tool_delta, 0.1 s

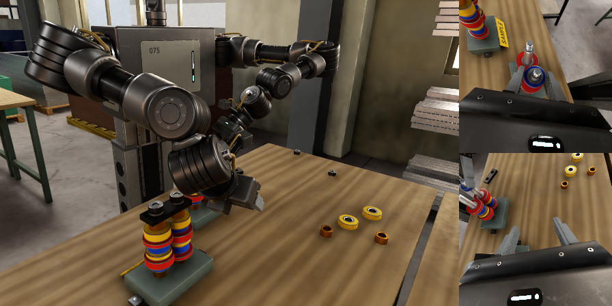R 31 331 563, 33 67 67, 90 0 -44, 69. L -57 346 830, -66 67 -35, -46 1 89, 43. Base. Camera 518, 1 37 93, 100 -2 0

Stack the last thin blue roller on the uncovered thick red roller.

R500501500 L479500518500500500490
